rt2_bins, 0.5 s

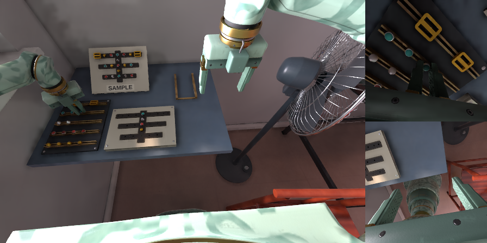R 421 -127 242, 0 0 -100, 0 -100 0, 90. L 555 390 25, 1 -1 -100, 50 -87 2, 12. Base. Camera 147 -5 506, 55 -4 -83, -8 -100 0

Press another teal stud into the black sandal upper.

0 128 128 128 128 128 128 47 107 87 150 128 128 109 254 128 128 128
